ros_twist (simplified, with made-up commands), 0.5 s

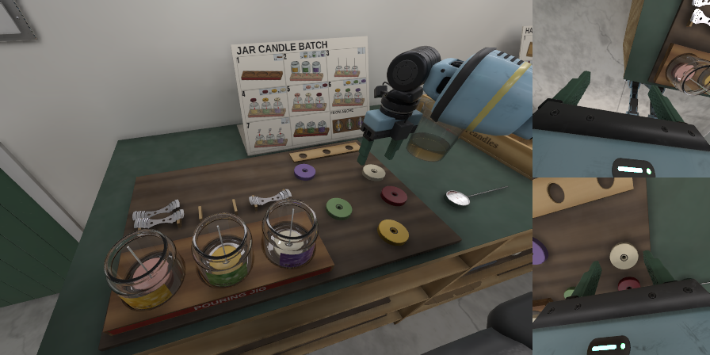R 567 -414 65, 0 0 -100, 0 -100 0, 71. L 405 303 192, 0 1 -100, -1 -100 -1, 98. Base. Head -16 42. Camera 211 -23 406, 71 -20 -68, -28 -96 0

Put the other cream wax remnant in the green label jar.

right_twist: {linear: {x: -0.016, y: -0.007, z: -0.064}, angular: {x: 0.00, y: 0.00, z: 0.00}}
right_gripper: {position: 0.071}
left_twist: {linear: {x: 0.000, y: 0.000, z: 0.000}, angular: {x: 0.00, y: 0.00, z: 0.00}}
left_gripper: {position: 0.098}
cmd_vel: {linear: {x: 0.000, y: 0.000}, angular: {z: 0.000}}
head: {pan: 0.00, tilt: 0.00}
